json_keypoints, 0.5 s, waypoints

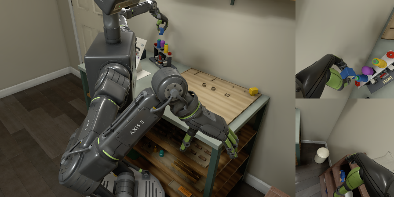R 314 -461 359, 0 0 -100, 100 0 0, 96, tips 15 -12 123, 21 106 124, 4 106 125, -13 107 122, -28 104 102. L 242 837 272, -13 30 -95, -91 -41 0, 24, tips 15 -26 124, 24 -65 126, 6 -66 126, -10 -43 56, -22 -42 51. Base. Camera 174 -902 801, -2 84 -55, 100 1 -1
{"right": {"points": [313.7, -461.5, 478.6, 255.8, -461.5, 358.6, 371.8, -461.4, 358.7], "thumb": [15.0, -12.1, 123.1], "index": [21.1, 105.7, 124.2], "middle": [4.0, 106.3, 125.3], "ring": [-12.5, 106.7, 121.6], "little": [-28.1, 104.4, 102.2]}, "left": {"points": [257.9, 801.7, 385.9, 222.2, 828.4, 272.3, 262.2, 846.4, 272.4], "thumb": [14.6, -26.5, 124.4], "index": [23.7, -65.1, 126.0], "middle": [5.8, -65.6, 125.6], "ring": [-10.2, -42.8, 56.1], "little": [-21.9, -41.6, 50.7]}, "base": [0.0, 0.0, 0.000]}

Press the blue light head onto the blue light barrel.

{"right": {"points": [314.1, -461.2, 478.6, 256.1, -461.2, 358.6, 372.1, -461.1, 358.7], "thumb": [14.9, -12.0, 123.1]}, "left": {"points": [245.7, 824.3, 355.3, 215.5, 853.6, 242.0, 241.0, 866.4, 242.1], "thumb": [18.0, -57.5, 112.5], "index": [21.3, -47.3, 120.0], "middle": [5.3, -50.6, 119.5], "ring": [-10.4, -43.0, 56.0], "little": [-21.5, -41.6, 50.6]}, "base": [0.0, -0.1, 0.000]}
